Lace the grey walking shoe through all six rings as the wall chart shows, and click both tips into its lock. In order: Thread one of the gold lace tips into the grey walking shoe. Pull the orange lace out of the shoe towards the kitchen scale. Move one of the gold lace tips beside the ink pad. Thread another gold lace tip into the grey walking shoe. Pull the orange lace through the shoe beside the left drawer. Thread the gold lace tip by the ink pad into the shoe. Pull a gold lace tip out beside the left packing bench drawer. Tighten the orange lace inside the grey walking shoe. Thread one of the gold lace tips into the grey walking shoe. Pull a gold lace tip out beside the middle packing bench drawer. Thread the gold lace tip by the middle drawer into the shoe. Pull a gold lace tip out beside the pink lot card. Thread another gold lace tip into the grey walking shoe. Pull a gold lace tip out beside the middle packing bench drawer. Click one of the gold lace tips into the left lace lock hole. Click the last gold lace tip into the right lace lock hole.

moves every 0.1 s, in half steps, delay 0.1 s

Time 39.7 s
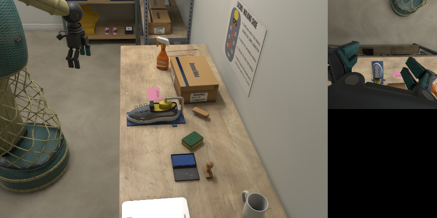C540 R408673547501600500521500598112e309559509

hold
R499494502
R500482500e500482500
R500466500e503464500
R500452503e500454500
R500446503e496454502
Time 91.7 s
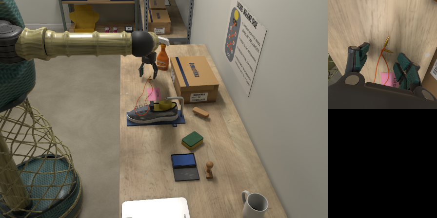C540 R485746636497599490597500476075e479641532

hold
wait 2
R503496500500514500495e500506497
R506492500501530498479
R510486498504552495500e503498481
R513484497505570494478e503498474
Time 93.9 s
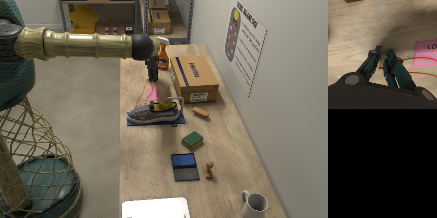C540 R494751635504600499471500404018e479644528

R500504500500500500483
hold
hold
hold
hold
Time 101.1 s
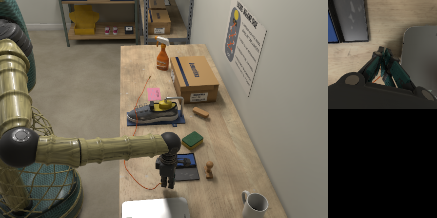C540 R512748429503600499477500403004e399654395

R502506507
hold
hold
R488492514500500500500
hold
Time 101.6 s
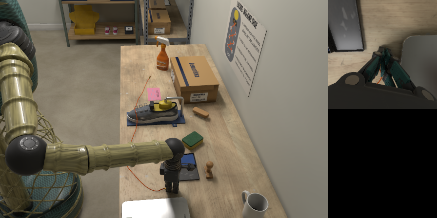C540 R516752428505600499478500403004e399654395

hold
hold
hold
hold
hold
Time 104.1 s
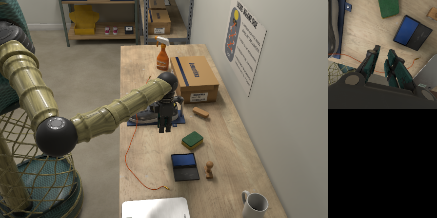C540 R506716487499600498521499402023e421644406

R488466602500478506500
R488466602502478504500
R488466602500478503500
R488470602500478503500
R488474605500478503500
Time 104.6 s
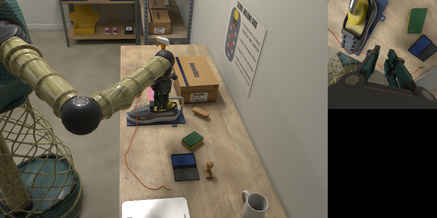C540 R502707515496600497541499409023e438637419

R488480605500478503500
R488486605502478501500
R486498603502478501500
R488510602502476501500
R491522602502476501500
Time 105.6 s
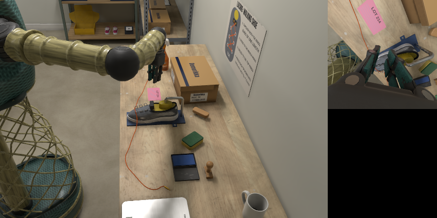C540 R495710572496600495575500434023e469623463

R480548605501478498500e533508598
R479548603501478498500e529518600
R483548598501478498500e524520599
R487550596503478500500
R487550599503478500500
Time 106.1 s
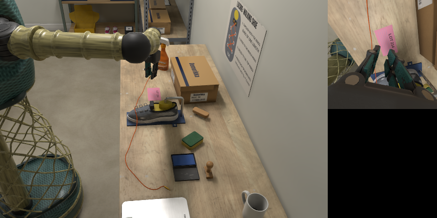C540 R490723601497600494587500451023e478625492

R483548601501478498500e509522604
R482548597500480500500e505530603
R485550587499482502500
R489552572497484500500e498532587
R492552556496488499500e495532574
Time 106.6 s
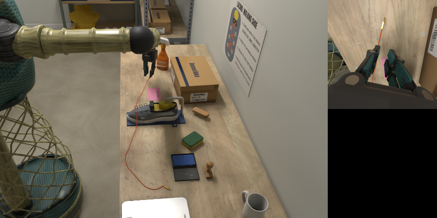C540 R487736627497600493595501469023e480631521

R494540539497492500500
R495526522497496500500
R498510509
hold
hold
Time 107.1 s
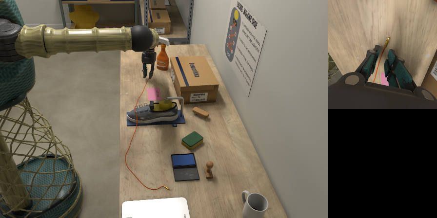C540 R485746636497599489597500475023e478637535

hold
R500506497500502500500
R500514497500504500497
R500522497500506500500
R501524498500506500500e499516502
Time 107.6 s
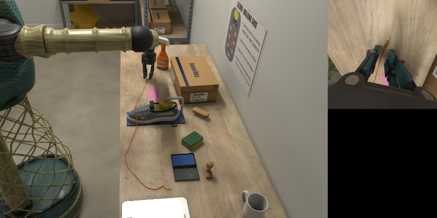C540 R485747636497599489597500474022e478638535

R501518498e500518497
R498510499e500508497
R497504500
hold
hold
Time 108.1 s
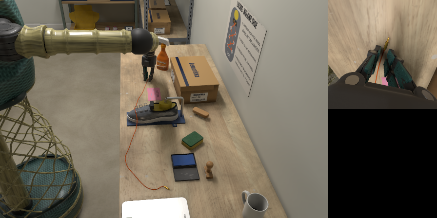C540 R485751635497599489596500471020e478640535

R499504502500500500490
R499504502500500500490
R499504502500500500491
R499504502499500502495
R500502500499500502491
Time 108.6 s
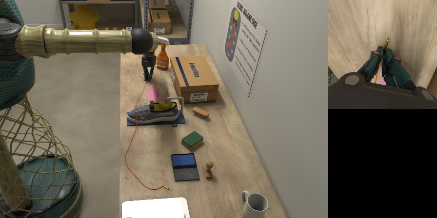C540 R485751636497599490596500471009e478640535

hold
R500496500
R500486500
R499474502
R497468500
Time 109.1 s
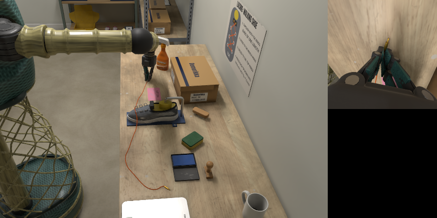C540 R486750636496599489596500471006e478640535

R498474499
hold
hold
hold
R498496499500502500500
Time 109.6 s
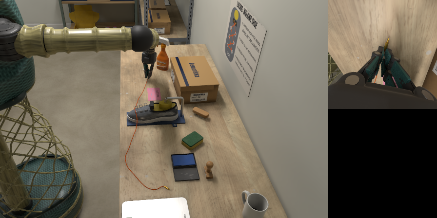C540 R485745635496599489596500471006e479637534

R497486487501514498500e504496480
R498476472501528498500e506490461
R498468449503550500500e506484434
R500462432504570498500
R497472422503578497500e503480400
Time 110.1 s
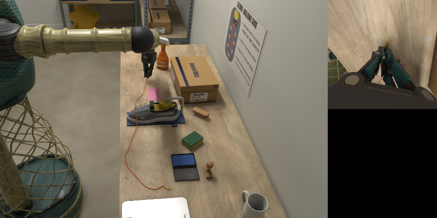C540 R485741629495600491587500451006e480634525

R493478421503576497500e498488402
R484484416501568498500e494488401
R475482411500562500500e490488400
R463478404500554500500e483488392
R454476399498548499500e479488388
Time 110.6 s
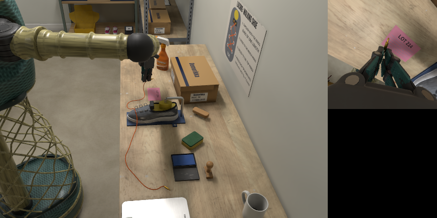C540 R482735607494600498537501407006e479630498

R451478396497542500500e473496389
R451478399499536502500e467496389
R448484397497518503500e462506390
R448482397497496503500e456504393
R447486395497472503500e451512396
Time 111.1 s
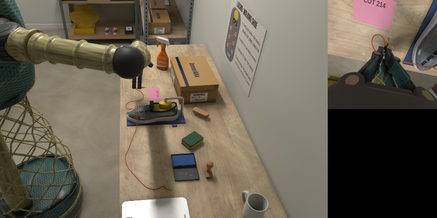C540 R470729579494600501503501400006e471628467

R447488398498454506500
R457490402496444507500
R473494407492438509500
R495498415488430514500
R516500425486428514500
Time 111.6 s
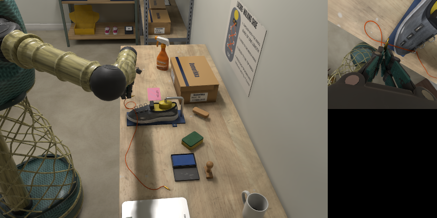C540 R458726552491599496542500409006e457632440

R527502439479428509500
R530502455472430502500
R525504474465438492500e537492549
R517506489463444482500
R514506496464448478500
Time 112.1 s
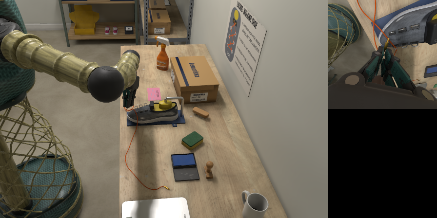C540 R463727536496595470587488453006e457631441

R513504500467452477500
R509502502474464481500
R505500504482476487500
R503500503
R502500501497496497500
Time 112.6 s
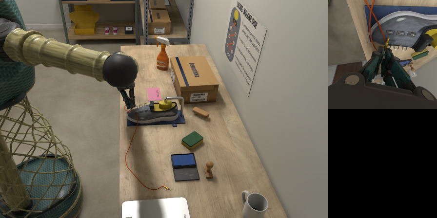C540 R466728536527583451593465492006e467629457

hold
hold
R500504500
R504508498
R506514500503500500500
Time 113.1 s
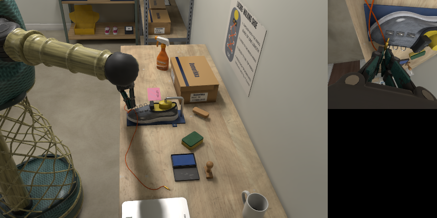C540 R466729536529582450593464494006e467629458

R507518504503498500500
R507516511
R506514521
R505510522e510508522
R504508517e507508516
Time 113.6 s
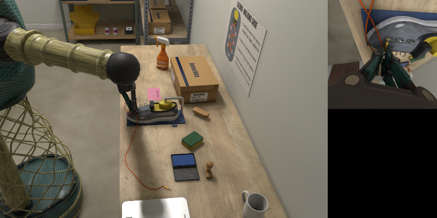C540 R468733538529582451593464495006e469629462

R502506507
R502502504
R500502503
R500502503500500500510
R500502500500500500509
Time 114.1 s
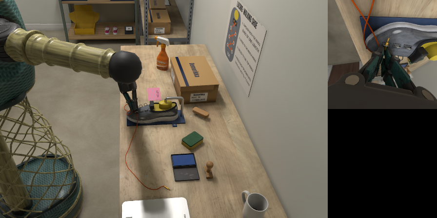C540 R469734540529582451593464494006e470630464

hold
hold
R497500500
R496492505
R492482509
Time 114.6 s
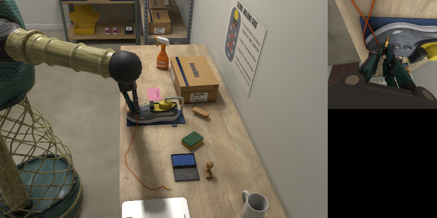C540 R469734540529583451593464494014e470630464

R491474514
R490474518
R494490526497492503500
R499508536495484509507
R504524545493482512500e522502558
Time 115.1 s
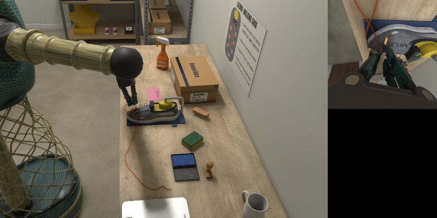C540 R467729544529582452594465497015e471627468

R507530550494484510514e522510568
R508528543495490506500e518510559
R507520529499496502500
R503510515
hold
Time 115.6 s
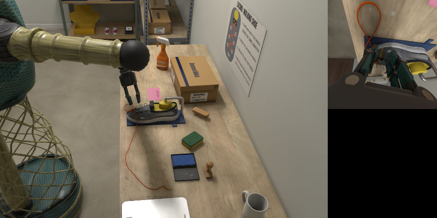C540 R469736556529582451595472509032e476629483

hold
hold
hold
hold
R500502497500500500495
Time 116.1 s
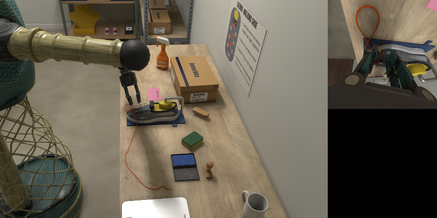C540 R469737556529582451595472509032e476629483

R500508494500500500484
R501514490
R502518488
R503516490
R504512493
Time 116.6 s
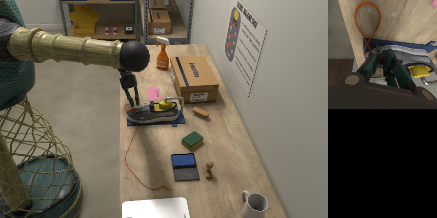C540 R470740554529582451595472509016e476630482

R502508494
R501504496
R500502497
R500502497500500500484
hold
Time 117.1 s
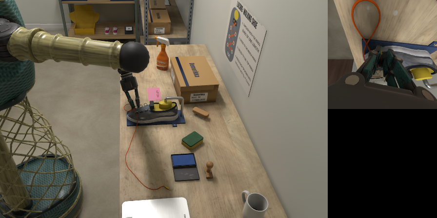C540 R470741553529582451595472510016e476630482

hold
hold
hold
hold
R499502507
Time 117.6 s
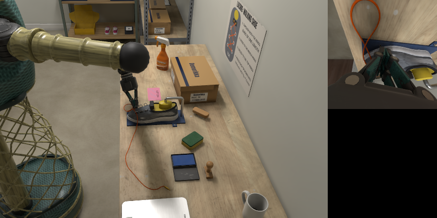C540 R470742553529582451595472510001e476630482

R498502514502500501500e502506510
R494498532506504505500e503508513
R491492548512512507500e504500514
R486480567525522513500e500498497
R480470580537532521500e494498482
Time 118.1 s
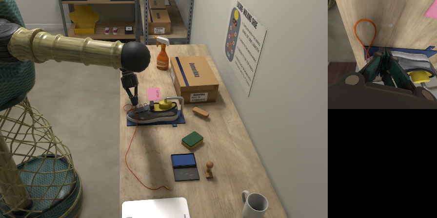C540 R469741561523587455597475502001e476631485

R476466582543536523500e492500470
R480466577542534522500e490504468
R487474559533526517500e492506475
R489484538519518511500
R495490519510508506500
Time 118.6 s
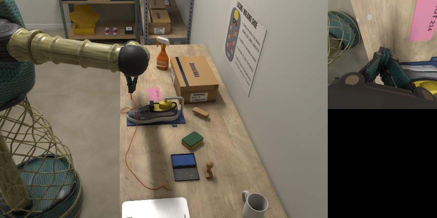C540 R464733580497599483595497470000e475632479

hold
hold
hold
hold
hold
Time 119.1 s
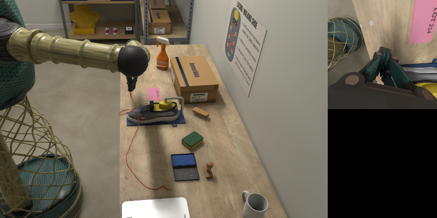C540 R464733581495599486595500468000e475632478

hold
hold
hold
hold
hold
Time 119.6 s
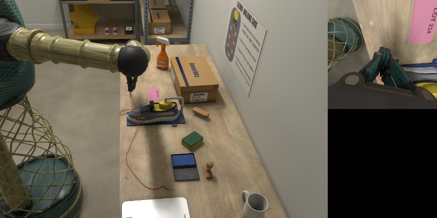C540 R464733581495599486595500468000e475632478

hold
hold
hold
R493494518
R486486538503500500500
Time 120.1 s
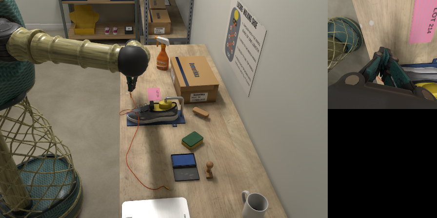C540 R464732581495599486595500468000e475632478

R475478568504498498500e514494551
R465470591504498498500e518490578
R461468603504498498500e518490591
R460466604507496498500e514488590
R460464604507496498500e511484590
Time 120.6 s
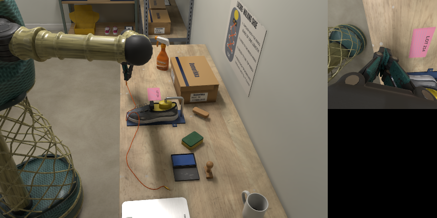C540 R456726603497599490595500470000e478630495

R461466603507498498500e507486592
R461466606507498498500e503484596
R461466606507496498500e498486595
R462466604507496498500e494486594
R461468600506498500500e491490592
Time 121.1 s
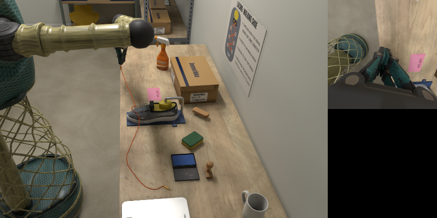C540 R445716631499600495596500473000e480625521

R463468597506498500500e489490585
R465472591506498500500e485490584
R471478578e485494571
R480486564e488500555
R507518526503500500500e496510520
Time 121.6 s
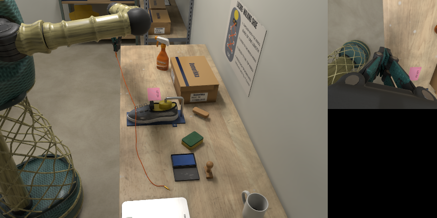C540 R436709655499600498597500474000e476623545

R536550488e506524484
R554570467e511538465
R558578465e511542462
R548584483500504500500
R538582501501510498500e502544501
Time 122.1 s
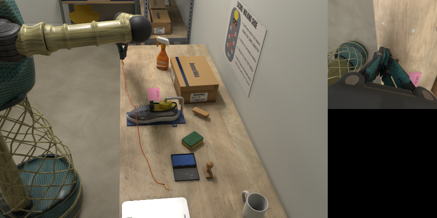C540 R447725652499600499596501474000e477630543

R528568516501522498500
R523558516498538499500
R519542511500548497500e497532510
R516532503501548498500
R505526491501534498500
